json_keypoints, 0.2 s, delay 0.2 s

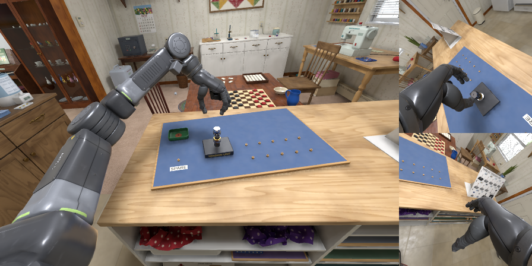R 428 -264 300, 0 0 -100, 100 0 0, 96, tips 15 -12 123, 21 106 124, 4 106 125, -13 107 122, -28 104 102. L 596 285 220, 0 0 -100, -41 91 0, 44, tips 15 -18 124, 24 -76 125, 6 -77 125, -10 -41 64, -22 -40 58. Base. Head 31 29. Camera 160 53 492, 66 46 -60, 52 -85 -8
{"right": {"points": [428.5, -264.2, 419.7, 370.1, -264.1, 299.9, 486.1, -263.8, 299.5], "thumb": [15.0, -12.0, 123.1], "index": [21.1, 105.6, 124.2], "middle": [4.0, 106.3, 125.3], "ring": [-12.5, 106.7, 121.6], "little": [-28.1, 104.4, 102.2]}, "left": {"points": [595.5, 284.8, 340.4, 582.7, 314.3, 220.5, 608.6, 256.1, 220.3], "thumb": [15.2, -17.8, 124.0], "index": [23.6, -76.0, 125.2], "middle": [6.3, -77.0, 124.9], "ring": [-9.9, -40.6, 63.6], "little": [-21.7, -39.6, 58.5]}, "base": [0.0, 0.0, 0.000], "head": [0.550, 0.500]}

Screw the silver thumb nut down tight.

{"right": {"points": [428.7, -264.3, 419.8, 370.3, -264.2, 300.0, 486.3, -263.9, 299.6]}, "left": {"points": [588.2, 284.1, 355.7, 570.4, 319.3, 235.8, 605.9, 249.6, 235.6], "thumb": [15.4, -10.1, 124.0], "index": [23.7, -83.8, 125.2], "middle": [6.3, -83.8, 125.0], "ring": [-9.9, -40.6, 65.6], "little": [-21.5, -39.9, 58.8]}, "base": [-0.1, 0.0, 0.000]}
